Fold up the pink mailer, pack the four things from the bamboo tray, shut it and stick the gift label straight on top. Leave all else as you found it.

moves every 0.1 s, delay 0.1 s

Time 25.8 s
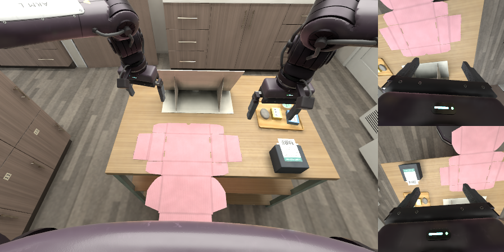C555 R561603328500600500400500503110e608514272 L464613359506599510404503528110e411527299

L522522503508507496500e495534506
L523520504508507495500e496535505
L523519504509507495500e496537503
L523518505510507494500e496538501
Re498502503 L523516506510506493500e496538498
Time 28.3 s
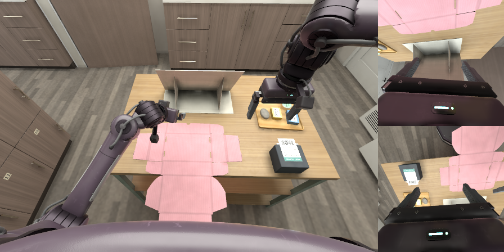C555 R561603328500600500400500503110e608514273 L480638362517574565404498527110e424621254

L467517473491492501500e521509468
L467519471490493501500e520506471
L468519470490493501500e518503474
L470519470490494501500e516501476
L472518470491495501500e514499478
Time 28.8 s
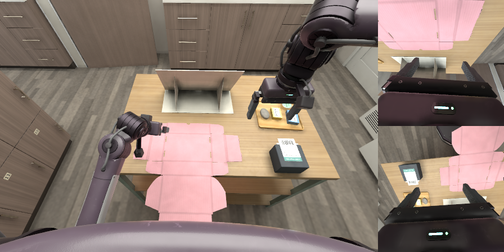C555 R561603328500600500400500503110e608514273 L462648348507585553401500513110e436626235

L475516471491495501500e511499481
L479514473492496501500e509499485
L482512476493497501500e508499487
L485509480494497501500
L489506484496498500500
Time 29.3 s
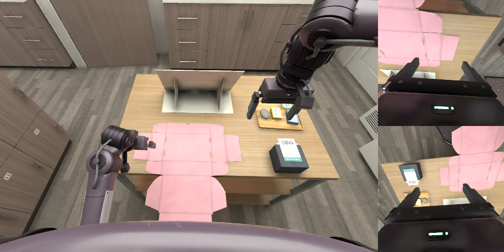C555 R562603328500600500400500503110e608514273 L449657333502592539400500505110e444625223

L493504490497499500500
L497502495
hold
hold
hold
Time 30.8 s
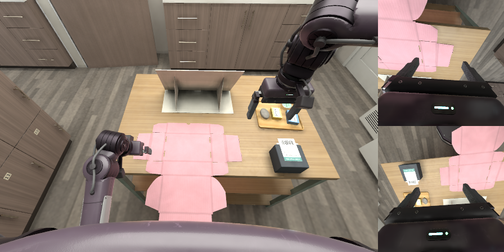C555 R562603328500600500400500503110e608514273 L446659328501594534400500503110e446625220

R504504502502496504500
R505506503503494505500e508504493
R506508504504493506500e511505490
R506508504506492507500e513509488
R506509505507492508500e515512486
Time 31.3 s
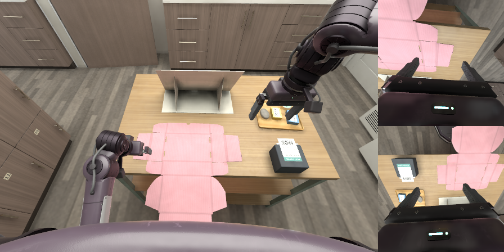C555 R564606331491600504401492493110e613517269 L446659328501594534400500503110e446625220

R506511505508491509500e516515484
R506512506510490509500e517517482
R505512506511489509500e518519480
R504512506513489509500e517522479
R503512506516490510500e517524474
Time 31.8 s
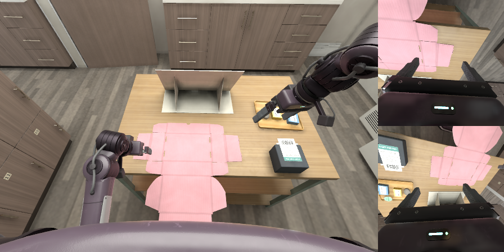C555 R568613334473595517406478472110e622526259 L445659328501594534400500503110e446625220

R501511506518491510500
R500511506519491509500
R498510506521492508500
R496508506523494507500
R495506506524496506500
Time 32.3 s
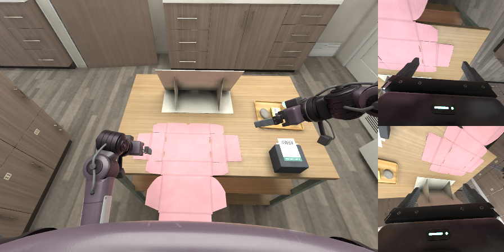C555 R568620339452578540418477448110e630543244 L445659328501594534400500503110e445625221

R494504506525498504500e500535471
R494502506526501503500e498539470
R493499506526504502500e494543471
R493497505525506501500e489545472
R494496504524509499500e485546473
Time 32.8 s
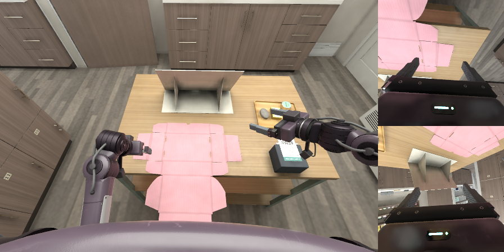C555 R566622343447547570420499440110e630564227 L445659328501594534400500503110e446625221

R494494503522512498500e480546476
R494494501520514498500e476546478
R495494500517516497500e472545480
R497495499513517496500e468543483
R503500500506520497500
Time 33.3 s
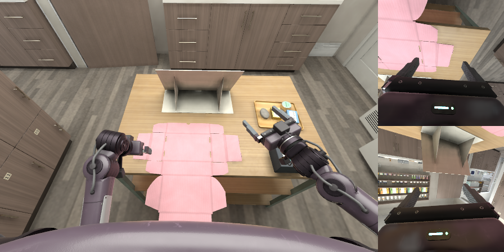C555 R563619345468516593409521465110e618589214 L445659328501594534400500503110e446625221

R512514502496523499500
R518526502486523501500e465534498
R518533499481521503500e466529501
R513535494479518505500e468525503
R507534491479515507500e469522505
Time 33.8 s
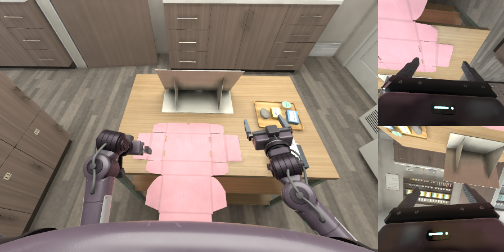C555 R570629346507529595402522501110e600608211 L446659328501594534400500503110e446625221

R501533488479513507500e469520507
R495532485479511507500e470518508
R490529483479508508500e471516508
R486526483480506509500e472514508
R483522483482505509500e474511509
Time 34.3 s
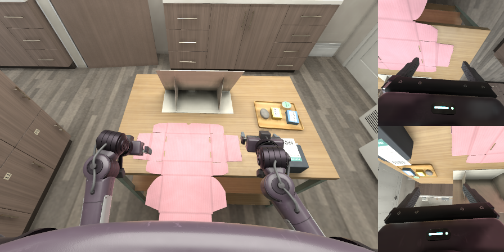C555 R570648339520566573402512516110e583619214 L446659328501594534400500503110e446625221

R480518483484503508500e476509509
R479514483485501508500
R479510485486501508500
R480508486488501507500
R482506488490500506500
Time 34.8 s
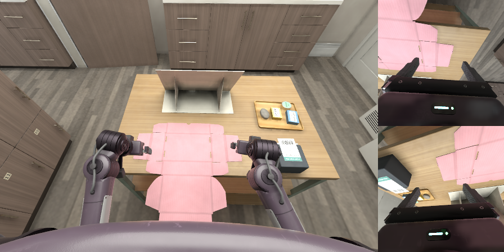C555 R559657331511587548402501520110e571623218 L446659328501594534400500503110e446625221

R485503490492499506500
R487502491494499505500
R490501493495500503500
R494500496497500502500
R498500498
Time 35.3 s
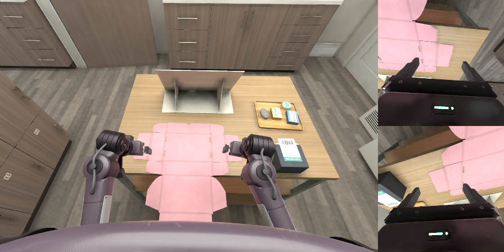C555 R551659326502594535402495519110e565625220 L446659328501594534400500503110e446625221

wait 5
R500499499
hold
R500499498
hold
R500499499
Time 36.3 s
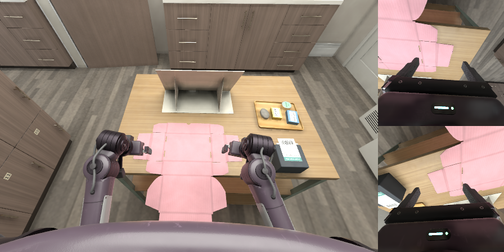C555 R551660325501594534402494519110e564625219 L446659328501594534400500503110e446625221

R498503499498500500461 L502503498498500500461
R488517497491498500500 L512517496492501501500
R480531496486496500460 L520531495487501501460
R481539496486494501500 L518539495486501499500
R487542497488492502460 L513542495487500497460
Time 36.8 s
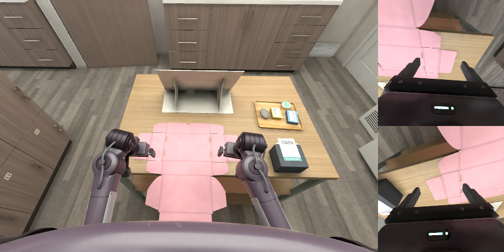C555 R546667325500597523402496517102e563626225 L450667327500597523400499504097e443626226

R493542496491490504467 L508543495490499495471
R497538496494491505500 L503538496493499494500
R498522496497495503500 L502521497
R499506498 L501505499
hold
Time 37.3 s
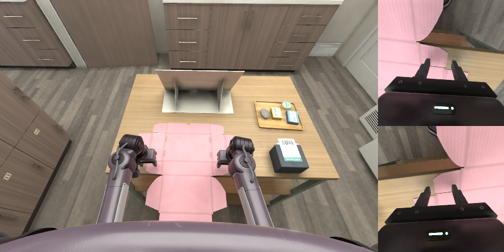C555 R542687323492599507400492503054e550626229 L454687325508599507400508503054e449626231

R501499499500500500500
L500500499
hold
R500501500 L501501499
R501503499 L502503499
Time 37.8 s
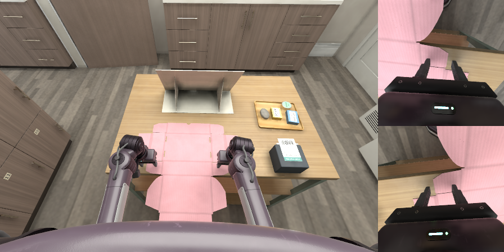C555 R542687323492599507400492503054e550626229 L454687325508599507400507503054e449626231

R501504499 L502504499
R501504499 L502503499
R501504499 L501503499
R500504499 L500504499
R500504499 L500505499
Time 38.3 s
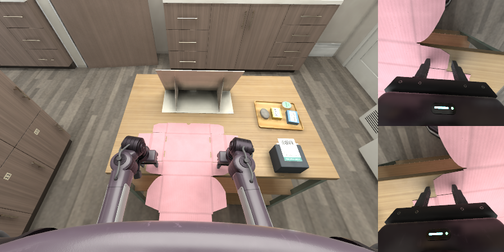C555 R542690323492599507400492503054e549626229 L455689325508599507400507503054e448626231

R500504499 L500505499
R500505499 L500504499
R500499499 L500499499
hold
hold
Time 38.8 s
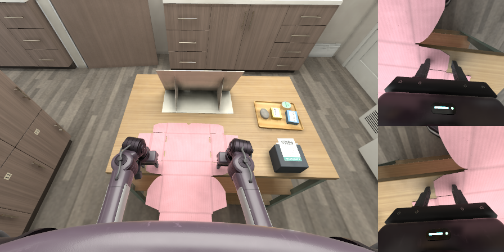C555 R542691323493600507400493503054e549626230 L455691325507599507400507503054e448626232

hold
hold
hold
R495500499 L505500500
R490501499501499500500 L510501500500500499500
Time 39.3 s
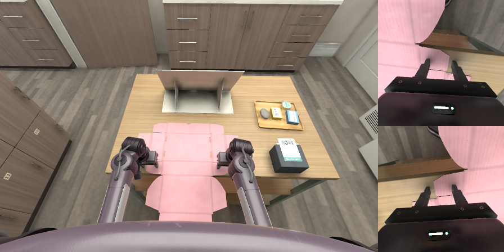C555 R542691323492599507400492503054e549626229 L455691325508599507400507503054e448626231

R489501499 L512502499
R490501499 L512501498
R492499500 L509499498
R493495499 L509496498
R492490499 L510490499
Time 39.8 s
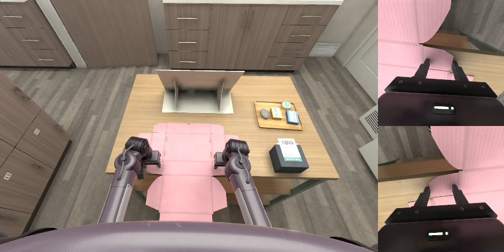C555 R540691323494600508400494503057e551626230 L458691325507600507400506502056e447626232

R490486499 L510486499
R489484499 L512485499
R488484499 L513486499
R489491499 L511491499
hold
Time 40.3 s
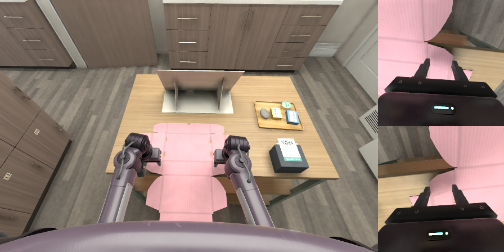C555 R538684323495600508400495503056e553626230 L459684325506600507400506502056e447626232

hold
hold
R493501499
hold
Le505500504
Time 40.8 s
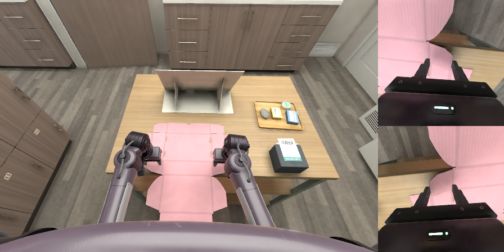C555 R538683323495600508400495502056e553626230 L460683326506600507400506503056e448626232

hold
Le504500506
hold
L507502499500500497500e503500509
Le502501511
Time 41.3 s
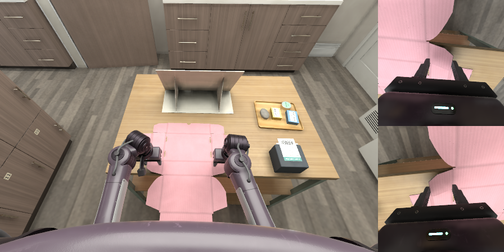C555 R538683323495600507400495502056e553626230 L460683325506600507400506503056e447626234

Le501500511
hold
Le501500506
hold
hold
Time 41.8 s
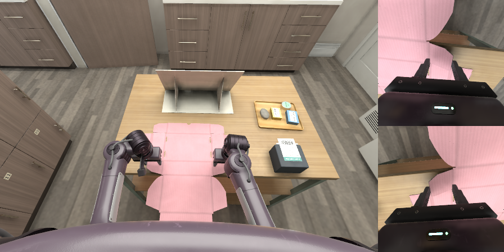C555 R538683323495600507400495502056e553626230 L460683325506600507400505502056e446626239

Re495500498
hold
R493502500500500503500
Re495500504
hold
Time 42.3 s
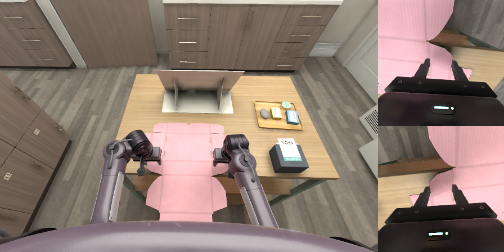C555 R538683323495600507400495503057e554626230 L460683326506600507400506502056e446626239

Re496500506
Re496500508
Re496500508
R498502499502500503500 L503503499502500497500
R509502499507500503500e513500492 L492503500507500497500
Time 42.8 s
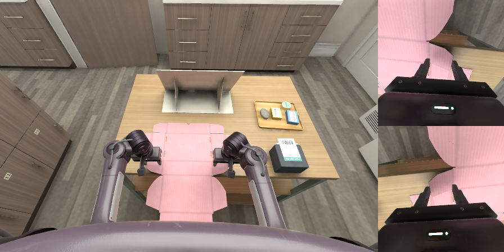C555 R538683323495600507400495503056e555626233 L460683325506600507400506502056e446626239

R515506498509500502500 L485506500509500497500
R513514498 L487514498
R505519498 L496518498
R499513500 L501514500
R494505501 L506506500
